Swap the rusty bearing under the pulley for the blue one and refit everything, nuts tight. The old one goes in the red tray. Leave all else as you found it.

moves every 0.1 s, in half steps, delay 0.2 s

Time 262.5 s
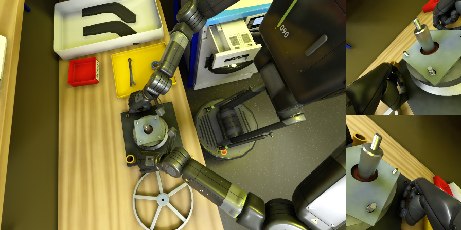C572 R453675312493600498403492477002t517535606i519557607m507545563r490543556l478542551e512621392 L466675258491600500600509496001t517465606i518443608m507455563r490457556l478459551e561612217

Rt501505498i501496498 Lt501496498i501505497
Rt500501500i500499500 Lt500501500i500501500
Rt500499500i500501500 Li500499500
Rt500498500i500501500 Lt500501500i500498500
Rt500498500i500502499 Lt500502500
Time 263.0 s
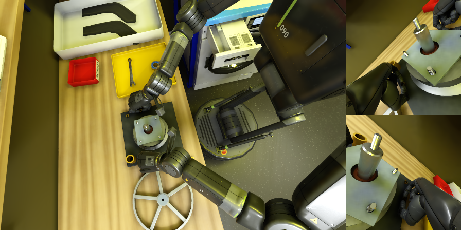C572 R453675312493600498403492477003t517534606i518558608m507545563r490543556l478542551e512621392 L466675258491600500600509496003t518466606i518442608m507455563r490457556l478459551e561612217

Rt500497500i500502499 Lt500503500i500498499
Rt500496500i499503499 Lt500505501i500497499
Rt500498500i500502500 Lt500504500
hold
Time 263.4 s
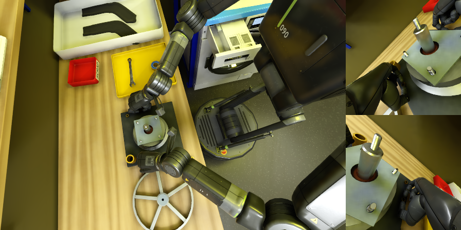C572 R453675312493600498403492477007t517531606i518561607m507545563r490543556l478542551e512621392 L466675258491600500600509496006t518469606i518439607m507455563r490457556l478459551e561612217

hold
R501490502 L503490500
R501478502 L503476500
R503460500i499501501m500499503r500499502l500499502e487486510 L501456502t500499500i500499500m500501503r500501502l500501501
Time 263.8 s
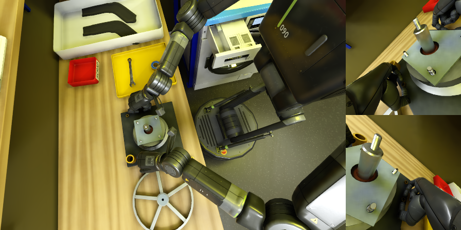C572 R453675312493600498403492477009t517530606i518562607m507545563r490543556l478542551e512621392 L466675258492600500600509496010t518471606i518437607m507455563r490457556l478459551e561612217

R504444499497500500500m500499506r500499504l501498503e484482512 L502438506503498500500i499499501m500501506r500500504l501503503
R506436498493500500500m500500506r500497505l501498506e486482515 L503434508508496501500m500500506r500501504l501502505
R511440494486498498500i500501500m500500506r500499506l500500504 L507444512516492501500m499500506r500503504l500501503
R517454490479498495500m500499505l500500503 L509460518521490502500t500500501m499500505r500503504l500500502
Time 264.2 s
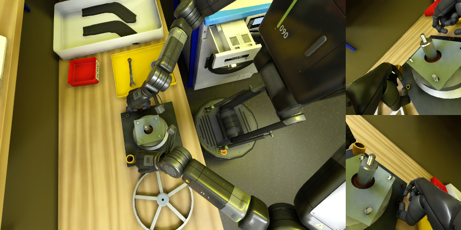C572 R453667312493600497403492478009t517530606i518563608m507544567r490542559l478540554e510619393 L467666259491600502600509498009t518471606i518436608m507457567r490457559l479461553e561610215

R519470486475498493500m499499504r500501503l500500502 L509474523525488504500m500500504r500501504l500500502
R523482483471498494500r500500502 L511482524528486504500r500499503
R524486482468496494500m500500501 L512486526531486505500r500500502l501500502
R525488484466496495500r500499501l500499501 L512486526532486506500m500500501r500500502
